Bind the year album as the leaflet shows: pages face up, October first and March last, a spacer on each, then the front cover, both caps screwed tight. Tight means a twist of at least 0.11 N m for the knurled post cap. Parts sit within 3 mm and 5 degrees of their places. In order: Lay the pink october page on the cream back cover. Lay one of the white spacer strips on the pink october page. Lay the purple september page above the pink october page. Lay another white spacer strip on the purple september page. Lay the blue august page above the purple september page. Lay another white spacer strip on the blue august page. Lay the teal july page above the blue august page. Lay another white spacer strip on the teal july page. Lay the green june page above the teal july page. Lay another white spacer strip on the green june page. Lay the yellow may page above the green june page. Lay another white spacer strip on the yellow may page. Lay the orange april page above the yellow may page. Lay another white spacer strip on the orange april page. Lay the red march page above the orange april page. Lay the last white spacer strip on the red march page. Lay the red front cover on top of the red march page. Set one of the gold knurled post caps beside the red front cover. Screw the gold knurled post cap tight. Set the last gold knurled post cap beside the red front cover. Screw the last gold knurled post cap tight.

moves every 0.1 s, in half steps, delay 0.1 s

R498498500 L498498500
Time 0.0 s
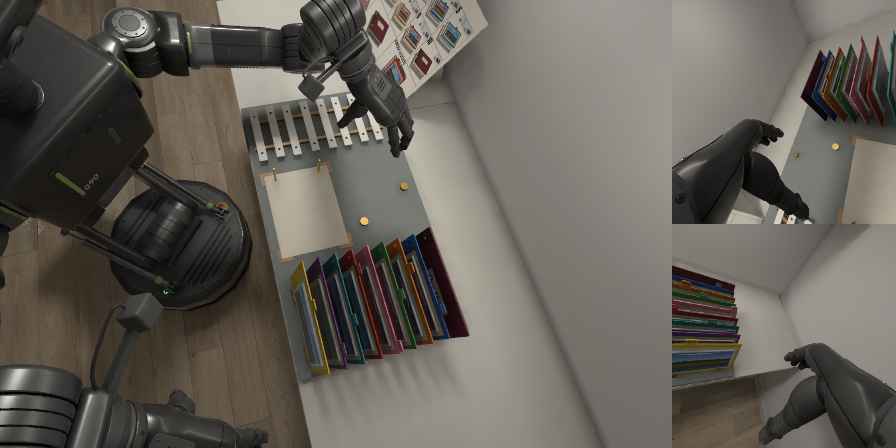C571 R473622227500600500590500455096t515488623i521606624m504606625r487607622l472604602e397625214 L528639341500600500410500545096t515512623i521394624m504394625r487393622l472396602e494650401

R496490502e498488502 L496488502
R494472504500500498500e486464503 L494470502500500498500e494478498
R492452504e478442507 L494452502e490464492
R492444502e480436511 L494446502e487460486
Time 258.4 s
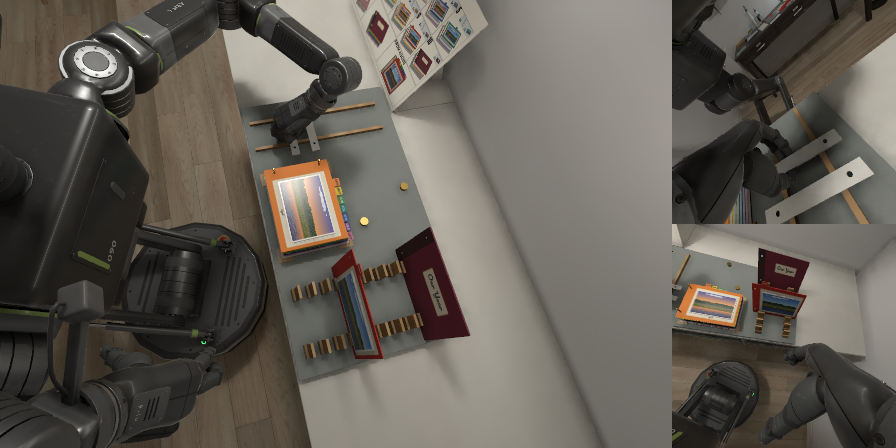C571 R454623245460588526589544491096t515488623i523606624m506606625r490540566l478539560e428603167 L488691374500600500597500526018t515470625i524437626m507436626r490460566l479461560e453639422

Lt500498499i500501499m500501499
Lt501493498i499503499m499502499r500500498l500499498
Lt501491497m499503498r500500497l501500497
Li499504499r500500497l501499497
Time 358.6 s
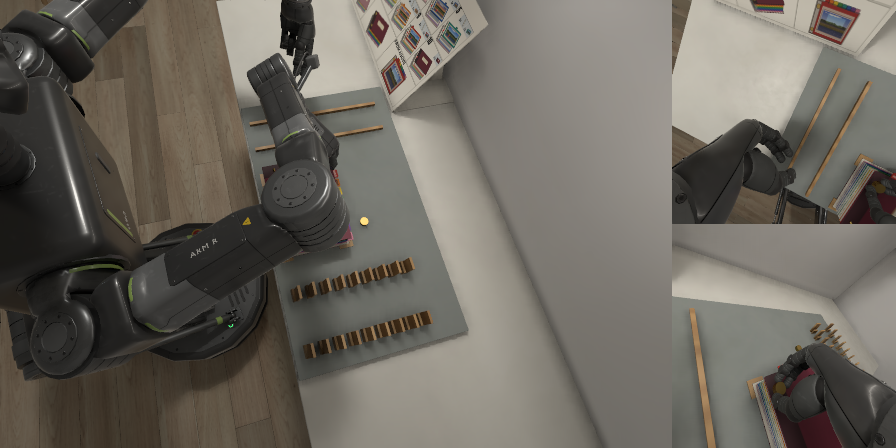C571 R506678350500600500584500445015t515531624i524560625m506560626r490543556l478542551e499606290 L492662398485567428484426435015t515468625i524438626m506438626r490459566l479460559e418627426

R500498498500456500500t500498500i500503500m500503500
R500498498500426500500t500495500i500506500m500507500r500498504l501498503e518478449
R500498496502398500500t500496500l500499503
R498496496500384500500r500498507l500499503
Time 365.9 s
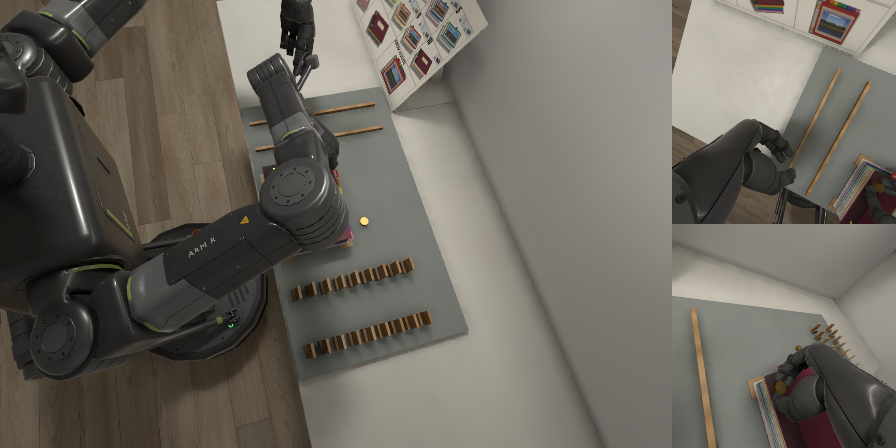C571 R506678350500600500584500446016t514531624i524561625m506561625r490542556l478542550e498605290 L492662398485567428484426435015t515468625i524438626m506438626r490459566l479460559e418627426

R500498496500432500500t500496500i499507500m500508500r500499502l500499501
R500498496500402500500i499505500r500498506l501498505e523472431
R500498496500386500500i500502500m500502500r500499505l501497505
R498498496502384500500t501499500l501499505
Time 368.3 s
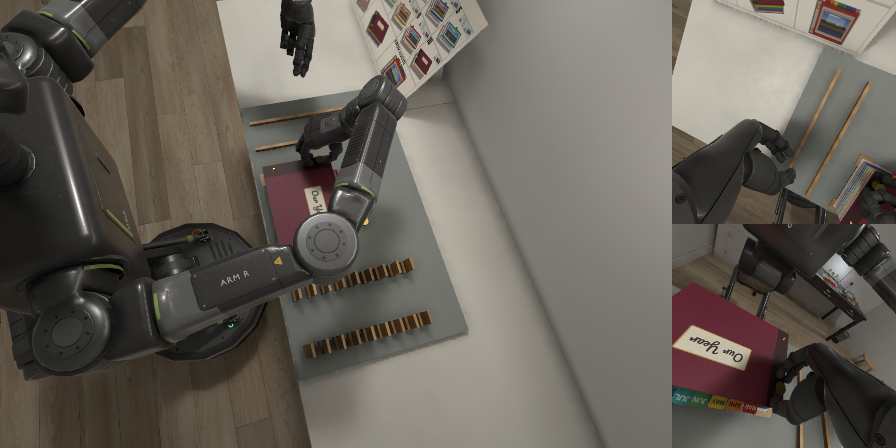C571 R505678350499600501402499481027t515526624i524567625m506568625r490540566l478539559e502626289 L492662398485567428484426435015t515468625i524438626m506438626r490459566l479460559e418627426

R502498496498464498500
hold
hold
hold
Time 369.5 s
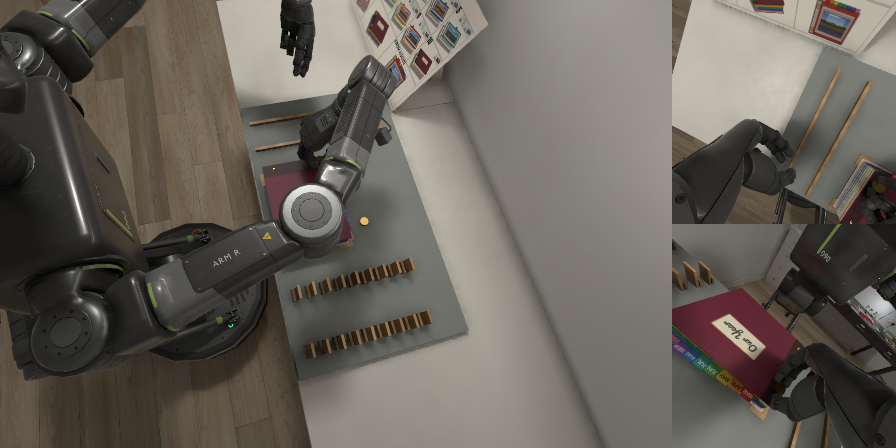C571 R505678350501600499407501462015t515529624i524559626m506559626r490540566l478539559e500626292 L492662398485567428484426435015t515468625i524438626m506438626r490459566l479460559e418627426

R500498496502544500500t500506499i499498499m500498499e521500465
R500498496502574500500t501512498i498496498m500496498r500500497l501500498
R500498498502600500500t501512497i498496498m500495497e538502404
R500498498502616500500i499494498m500494497r500500497l501500497
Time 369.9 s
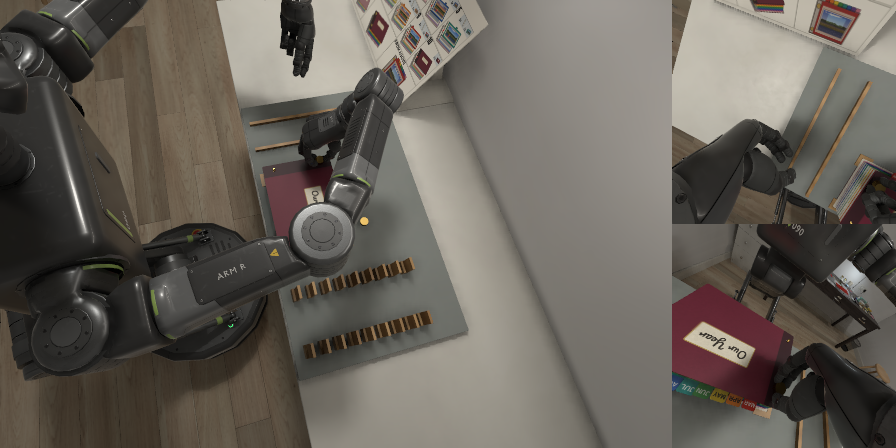C571 R506678350502600499400502510012t515532624i523558625m506558625r490540564l479539558e506626279 L492662398485567428484426435015t515468625i524438626m506438626r490459566l479460559e418627426

R500496496502618500500t502511496r500500497e532492387
R498496498502620500500t502512496i499493497m500493497r500500497l500500498
R498496498502618502500r500500497l500500498e510462400
R498496498502604502500i498494498r500500497l500501498e501442428
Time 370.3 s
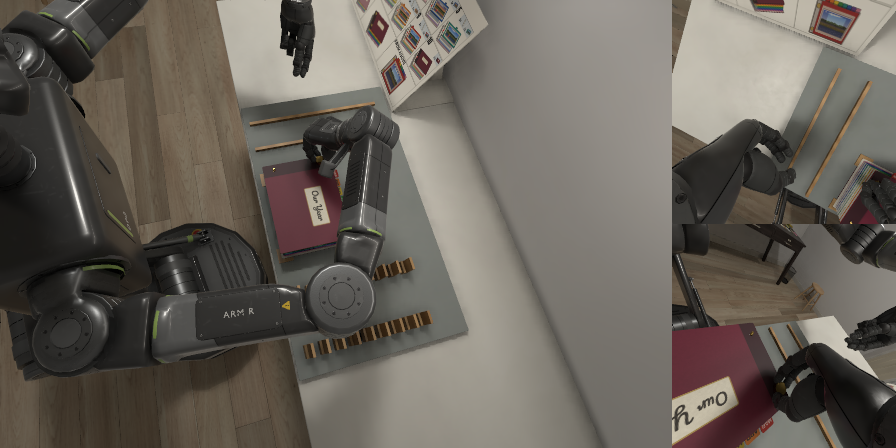C571 R506678350501600498440502580011t514532624i524557625m507558625r490540560l479539555e511623258 L492662398485567428484426435015t515468625i524438626m506438626r490459566l479460559e418627426

R498496496502590500500l500501498
R498496496500580498500r500501498l500501498e489424480
R498496498500572498500
R498496496502566500500
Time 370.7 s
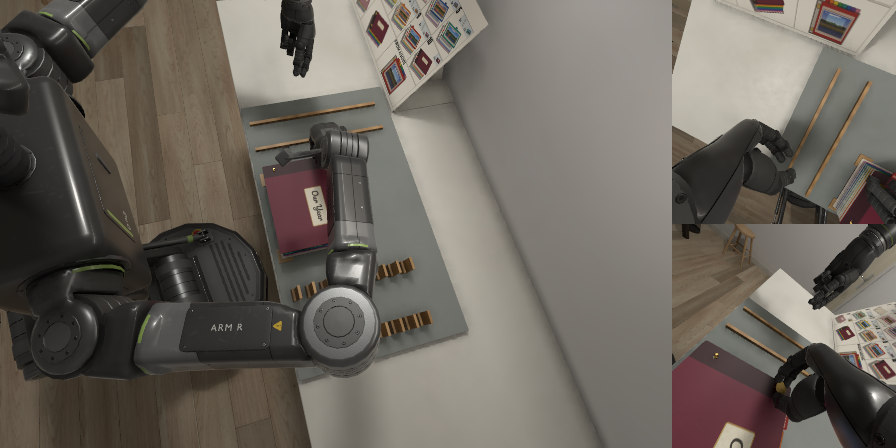C571 R506678350500600498494502600011t514532624i523558625m507559625r490541558l479541552e509608252 L492662398485567428484426435015t515468625i524438626m506438626r490459566l479460559e418627426

R498498496502562500500t503512497r499501499l500501499e488456510
R498498496498564498500e496488512 Le504502498
R498498496498574498500
R500496498500584498500t503511497m499492496r500501499
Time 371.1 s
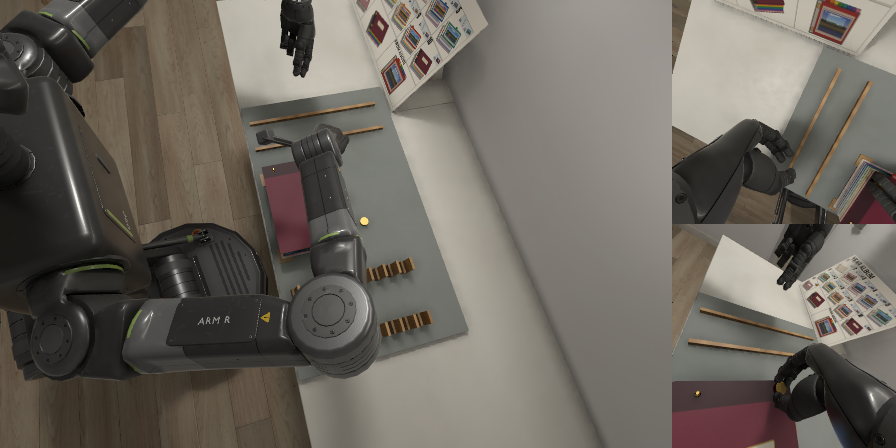C571 R505678350498600499540502592011t514533624i524558625m507559625r490542557l478542551e507602254 L492662398485567428484426435015t515468625i524438626m506438626r490459566l479460559e418627426

R500496498500594498500
R500498498498606498500
R500496498498616498500e482492597
R498496498498620498500
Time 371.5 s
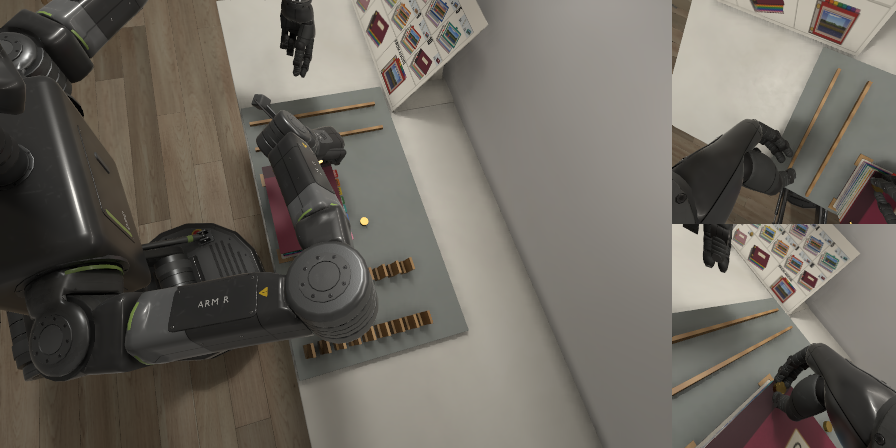C571 R506678350497600500590502543011t515533624i524558625m506559625r490542556l478542551e506602267 L492662398485567428484426435015t515468625i524438626m506438626r490459566l479460559e418627426

R498496498498620496500e470504605
R498496498498618498500
R498496498498606498500e471520581
R498496498498584498500
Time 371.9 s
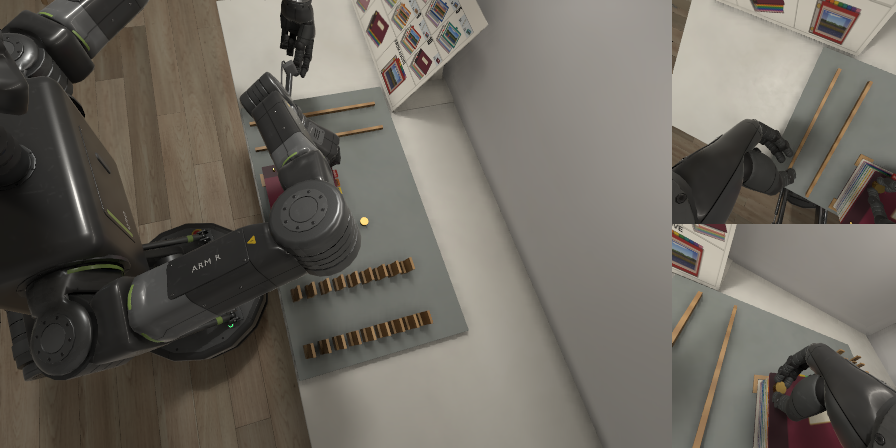C571 R506678350499600502593502464011t515533624i524558625m506559625r490542556l478542551e500604286 L492662398485567428484426435015t515468625i524438626m506438626r490459566l479460559e419628426

R498496498498554498500
R498496498498526500500
hold
hold
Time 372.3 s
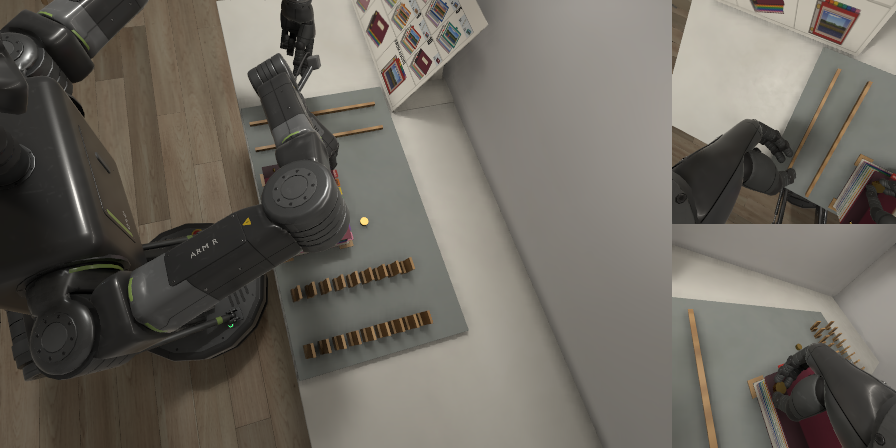C571 R506678350499600501582501442011t515533624i524558625m506559625r490542556l478542551e498606291 L492662398485567428484426435015t515468625i524438626m506438626r490459566l479460559e419628426

R498496498500496500500t501508498i499494498m500495498
R498496498500494500500t500503499i500498499m500498499
Rt500499500i500501500m500501500
R500496498500496500500t500499500i500501500m500501500
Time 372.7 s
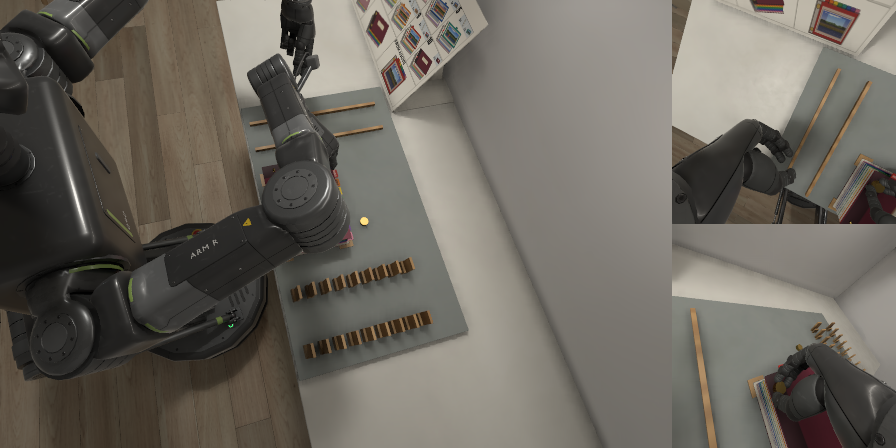C571 R505678350499600501583501444013t515532624i524560626m506560625r490542556l478542551e499606290 L492662398485567428484426435015t515468625i524438626m506438626r490459566l479460559e418628426

R500496498500482500500t500498500i499501500m500501500
R500496496500462500500t500497500i499502500m500502500
R500498496500432500500t500494500i500507499m500507499r500499501l500499501e514478457
R500498498500408500500t500496500i500507499m500507499r500497503l500500503
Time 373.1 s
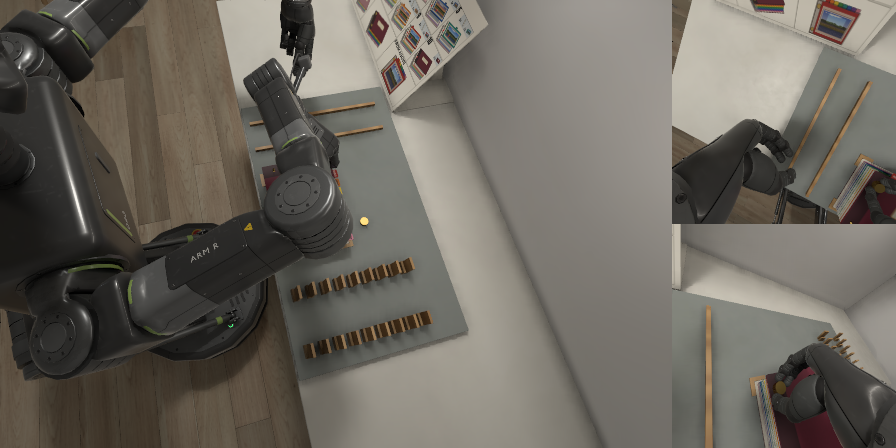C571 R506678350499600500595501468020t515528624i523563625m506564625r490542556l478541551e500604286 L492662398485567428484426435015t515468625i524438626m506438626r490459566l479460559e418628426

R498498498500394500500i500505500m500504500r500499506l501498505
R498498496502394500500r500499504l500499503e527490413
R500498496502394500500r500500503l501498503
R500498496502394500500r500500502l501499503e521504409
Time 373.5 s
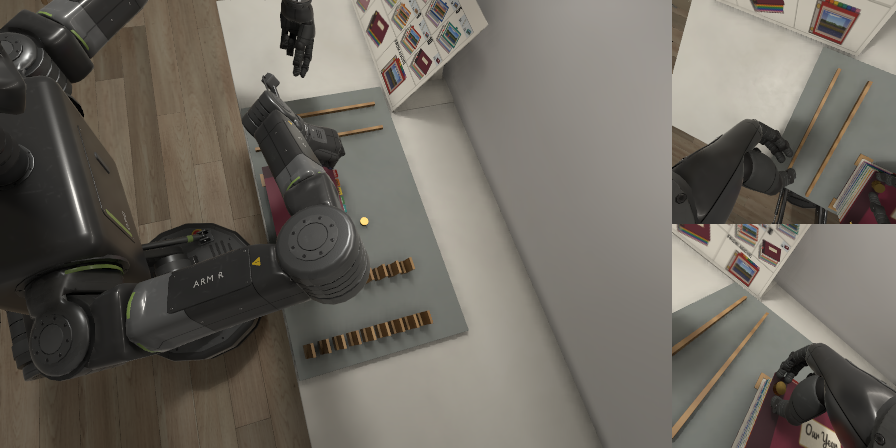C571 R505678350499600499592501540027t515526624i523568625m506568625r490540562l478540556e505601269 L492662398485567428484426435015t515468625i524438626m506438626r490459566l479460559e419628426

R500498498500394500500r500500502
R500498498500398500500r500500502l500500502e511510430
R500498498502412502500r500500502e502498454 Le504500498
R500496498502426502500r500500502
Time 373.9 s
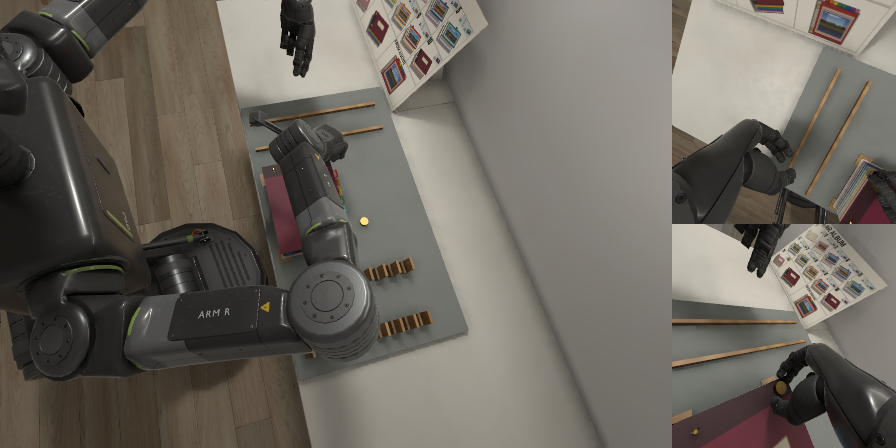C571 R505679350500600498544502590027t515526624i523568625m506568625r490540565l479539559e507602255 L492662398485567428484426435015t515468625i524438626m506438626r490459566l479460559e418628426

R500496498502434502500
R500498498502436502500
R502498500502434500500e517572483
R500498498500432500500e520602489
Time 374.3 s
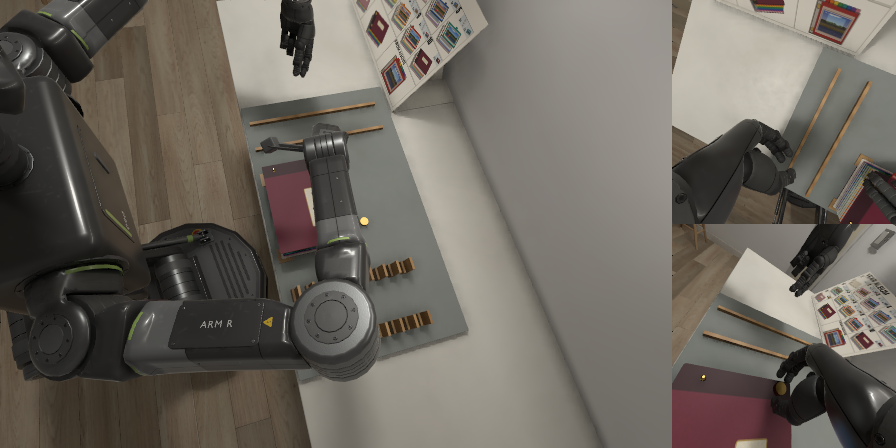C571 R505678350500600499499501600027t515526624i523568625m506568625r490540566l479539559e509609251 L492662398485567428484426435015t515468625i524438626m506438626r490459566l479460559e418628426

R498500496500426500500e514618503
R500498496500414500500
R500498498500402500500
R498498500500394500500
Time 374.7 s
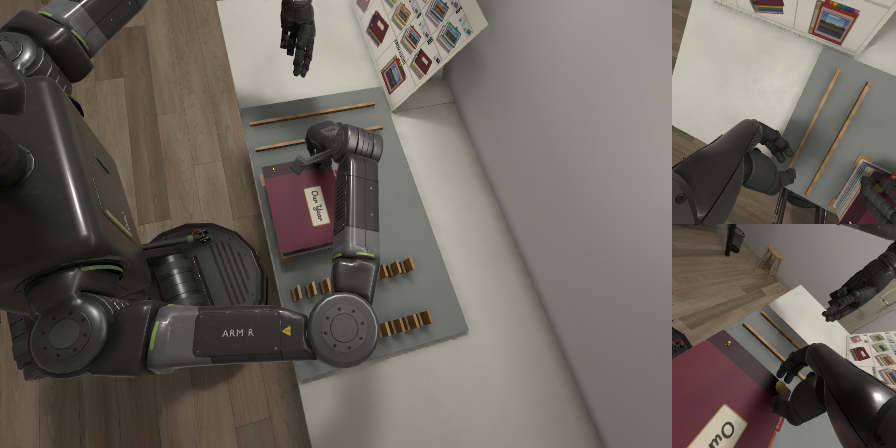C571 R506678350500600498444502583027t515526624i523568625m506568625r490540566l479539559e511627256 L492662398485567428484426434015t515468625i524438626m506438626r490459566l479460559e418628426

R496498500502400500500
R498498500502420500500
R500498498500446498500
R500498498500472498500
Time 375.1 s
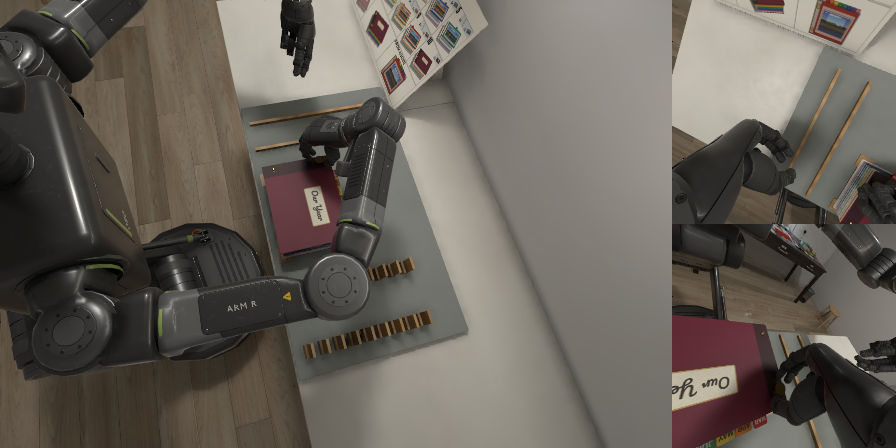C571 R505678350500600500408500539027t515526624i523568625m506568625r490540566l479539559e509631270 L492662398485567428484426435015t515468625i524438626m506438626r490459566l479460559e418628426

hold
hold
R498500496498504500500i500499500m500499500
R498500496498508500500t500504500i500495500m500495500
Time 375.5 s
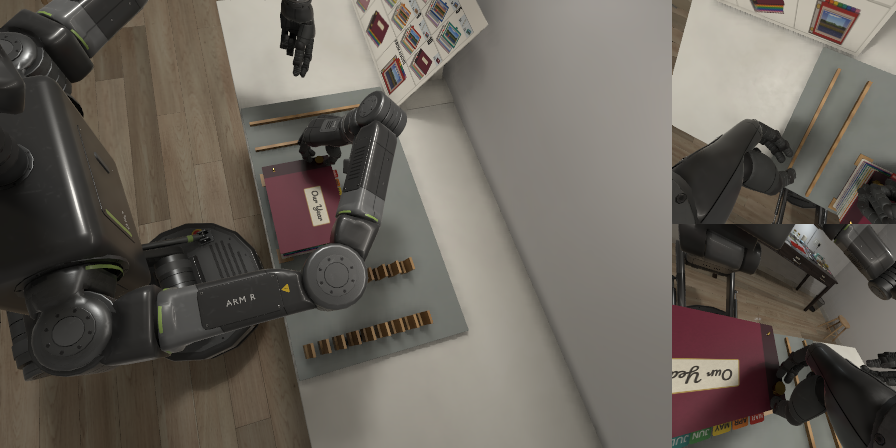C571 R505678350500600499407501536027t515526624i523568625m506568625r490540566l479539559e508631272 L492662398485567428484426435015t515468625i524438626m506438626r490459566l479460559e418628426

hold
Ri500495500m500495500
Rt500503500i500495500m500495500
R500498498502504500500i500495500m500495500
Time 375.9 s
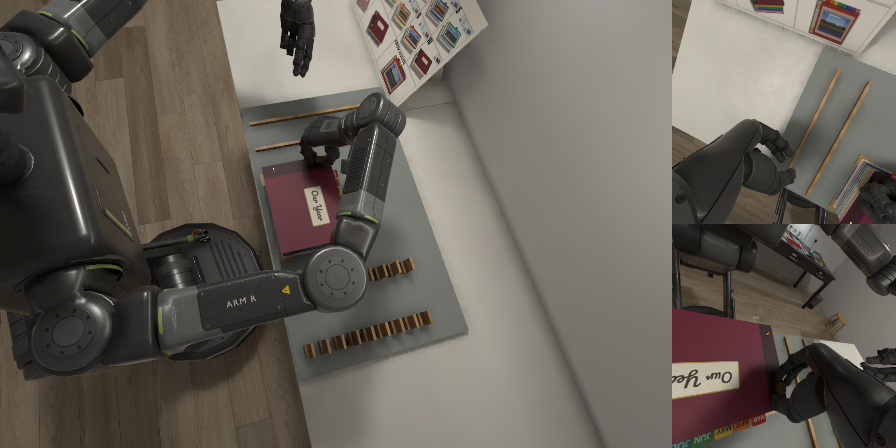C571 R505678350500600499408501538016t515530624i523561625m506561625r490540566l479539559e508631271 L492662398485567428484426435015t515468625i524438626m506438626r490459566l479460559e418628426

R500498498502518500500t500503500i500495500m500495500
R500498496500540500500t500498500i500495500m500501500e508496460
R500498496500568500500t500503499i500498499m500498498
R502498496500592500500t501509497i499497498m500495497r500501498l500500498e513482419
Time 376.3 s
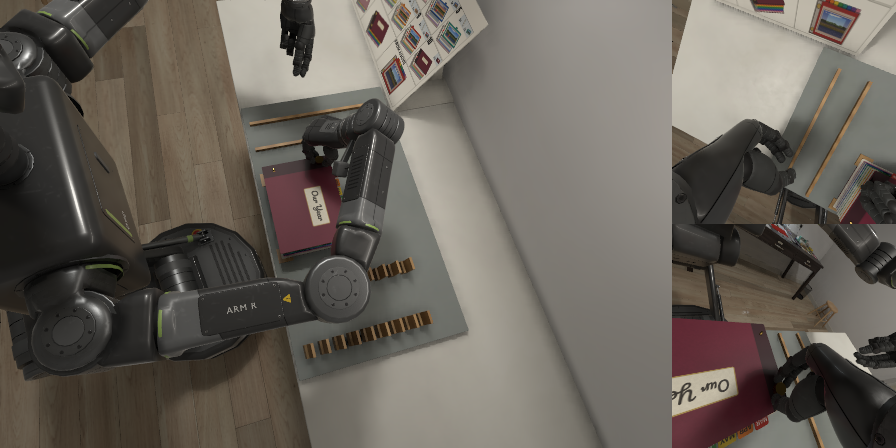C571 R505678350500600499421501561014t515530624i524557626m506560625r490540566l479539559e510631263 L492662398485567428484426435015t515468625i524438626m506438626r490459566l479460559e418628426

R502498496502600500500t501514496i499495497m500492497r500500497l501500497
R500496498502596500500i499493498r500500497e504452436
R500496498502590500500r500500497l501501497
R500496498502582500500i498493498r500500497
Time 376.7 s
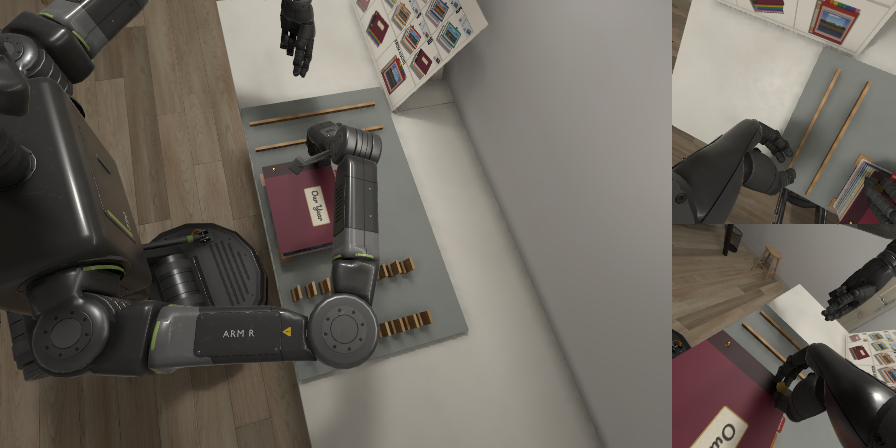C571 R506679350500600499476501597011t515533623i524558625m506560625r490540562l479539556e511622250 L492662398485567428484426435015t515468625i524438626m506438626r490459566l479460559e418628426

R500496498502576500500r500500497l500500498
R498498496500574500500t502511497r500500497l500500498e498476498
R498498498500578500500e502516508 Le502494498
R500498498500582500500m499492496r500501497l500501498e503534520
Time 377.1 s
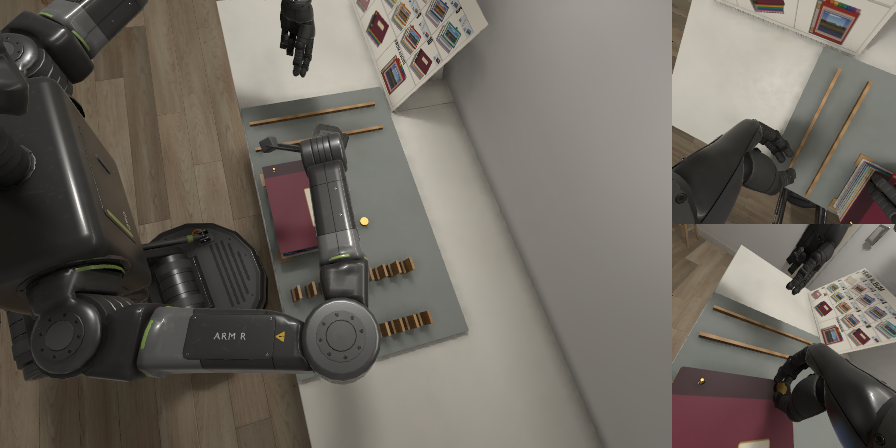C571 R505679350499600499529501596011t515533623i524558625m506560625r490540559l479540553e511618249 L492662398485567428484426435015t515468625i524438626m506438626r490459566l479460559e419628426

R500496496500592500500
R498498496500602500500
R498498498500608500500m500493497r499501499l500501499
R498498498500608500500e488494595
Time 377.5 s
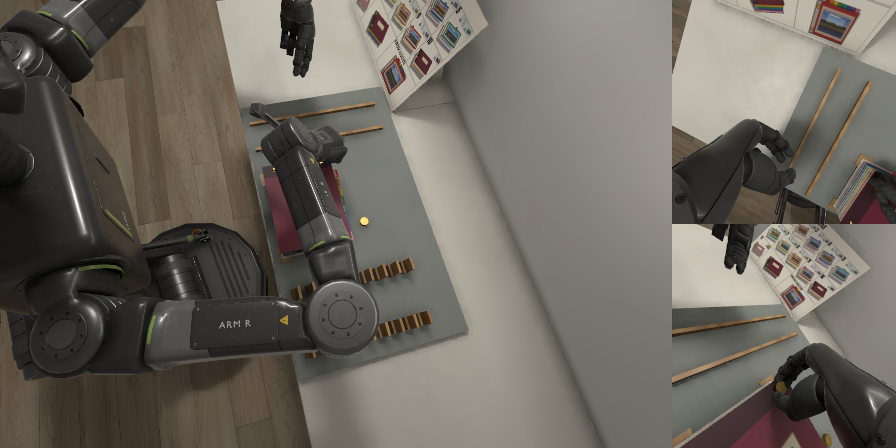C571 R506679350499600501583501556011t515533624i524558625m506559625r490541557l478541552e510621260 L492662398485567428484426435015t515468625i524438626m506438626r490459566l479460559e418627426

R498496496498606500500e480484601
R498496496498608500500r500502499
R498498496498608500500e470486595
R498498496498602500500e463462587
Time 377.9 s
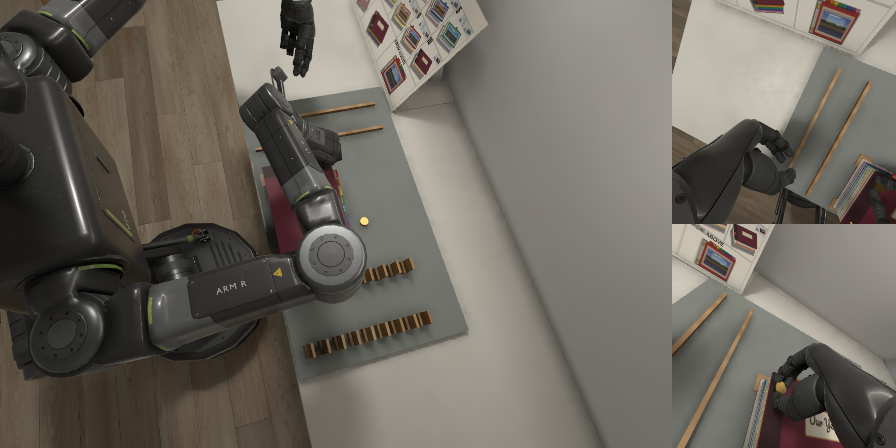C571 R506679350499600501599501485011t515533624i524558625m506559625r490543556l478542551e506619279 L492662398485567428484426435015t515468625i524438626m506438626r490459566l479460559e418627426

R498496496498584500500e461448576
R498496496500562500500e470460549
R498496496500532500500
R498496496500512500500
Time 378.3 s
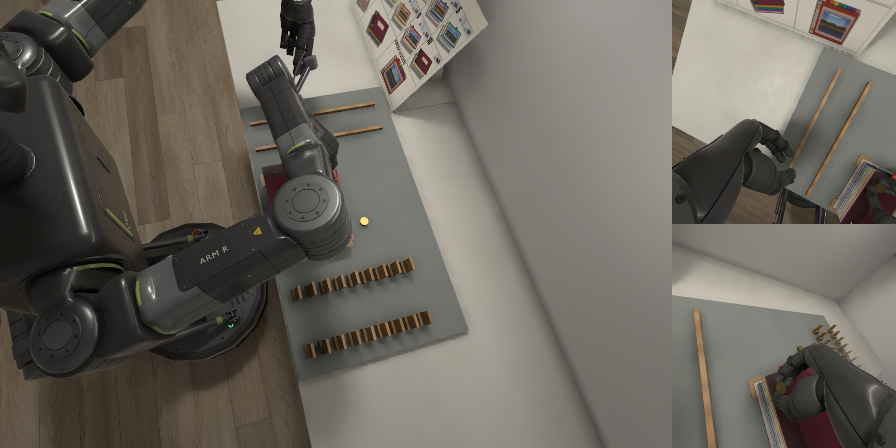C571 R506679350500600501582500443011t514533624i524558625m506559625r490543556l478542551e500611289 L492662398485567428484426435015t515468625i524438626m506438626r490459566l479460559e418627426

hold
hold
R498496496500496500500t501508498i499496498m500495498
R498496496500494500500t500502499i500499499m500499499
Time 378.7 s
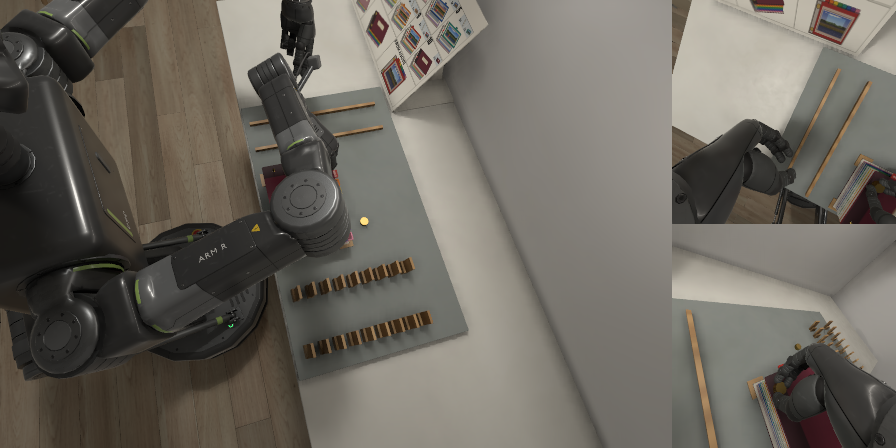C571 R506679350500600501581500442011t514532624i524558625m506559625r490543556l478542551e500611290 L492662398485567428484426435015t515468625i524438626m506438626r490459566l479460559e418627426

R498496496500494500500t500499500i500501500m500501500
Rt500499500i500501500m500501500
Rt500498500i499502500m500502500
Rt500498500i499502500m500503500
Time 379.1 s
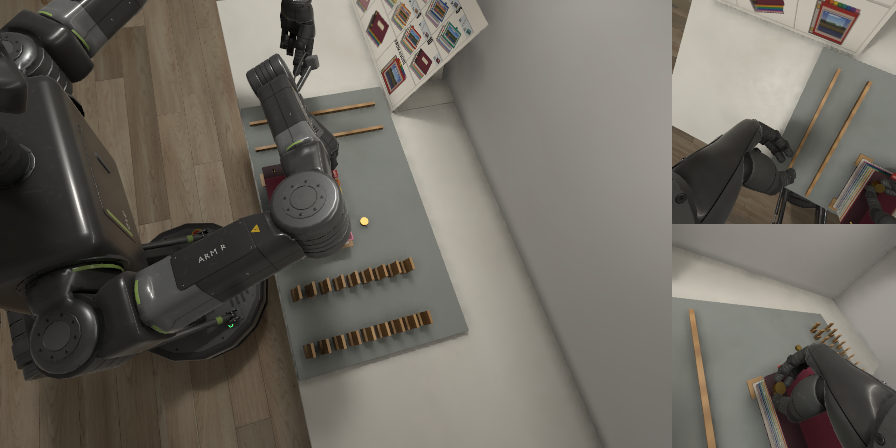C571 R506678350500600500583500444015t514530624i524560625m506561625r490543556l478542551e500611289 L492662398485567428484426435015t515468625i524438626m506438626r490459566l479460559e418627426

Rt500495500i500508500m500507500r500499502l500499501
Rt501496500i500509500r500498504l500499503
Rt501498500i500506500r500497505
Ri500501500r500499506l501499505
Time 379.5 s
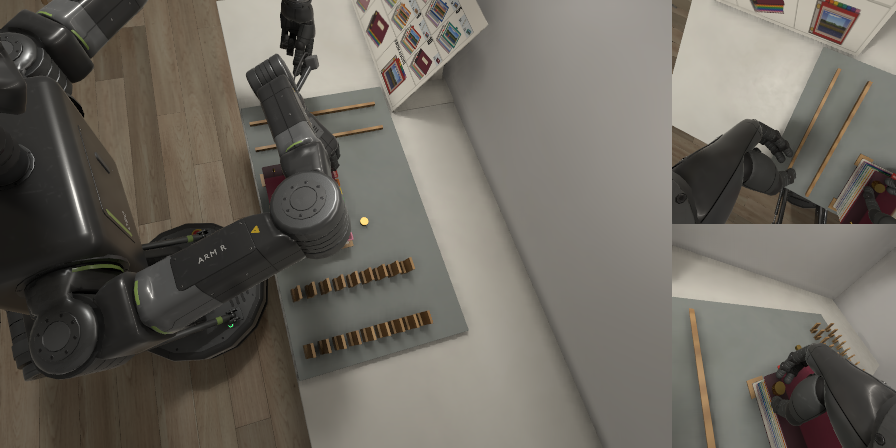C571 R505678350500600501583500444027t515526624i524569625m506567625r490541560l478540553e500611289 L492662398485567428484426435015t515468625i524438626m506438626r490459566l479460559e418627426

R500498498500488500500r500500504
R500498498500466500500r500501503l500500503
R500498498500438500500r500500502l500500502e514478459
R500498496500410500500
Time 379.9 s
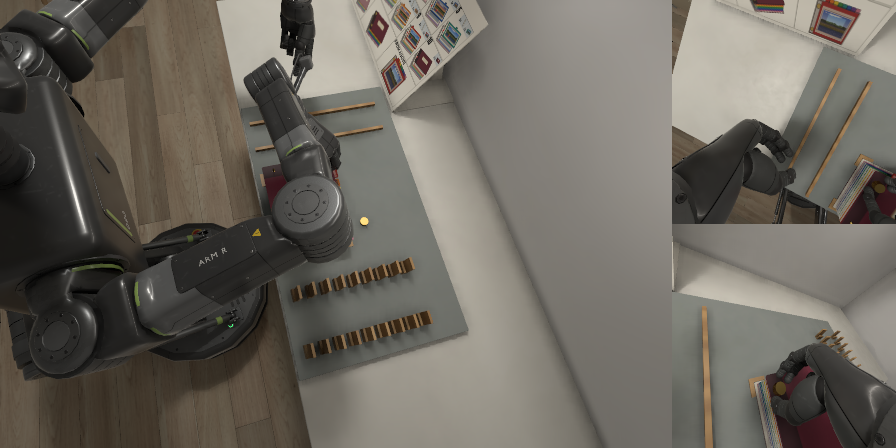C571 R506679350500600500593500464027t515526624i524568625m506568625r490541564l478540558e502609285 L492662398485567428484426435015t515468625i524438626m506438626r490459566l479460559e418627426

R498498496500392500500r500499501
R498498496500386502500r500499501l501500501e528490405
R498496498502384502500
R500496498502384500500e520504399
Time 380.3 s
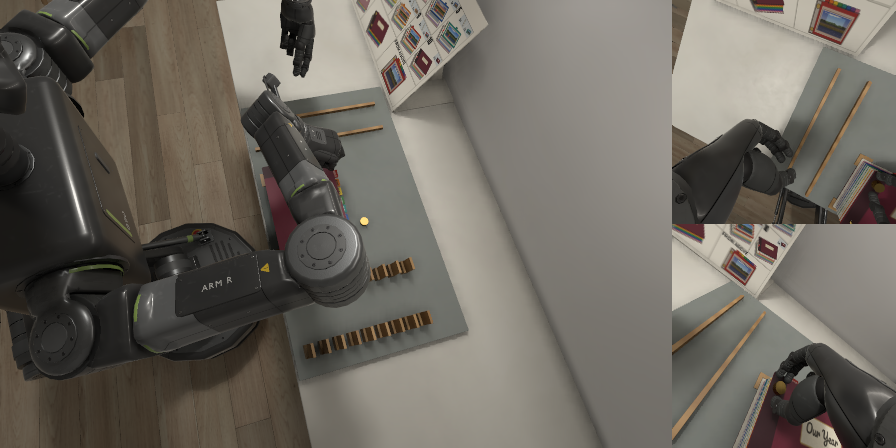C571 R506678350499600499592501540027t515526624i524568625m506568625r490540566l479540559e507607267 L492662398485567428484426435015t515468625i524438626m506438626r490459566l479460559e418627426

R498498498502392500500
R500498498502404500500e505500434
R500498498500412502500e500492454
R500498498500422502500
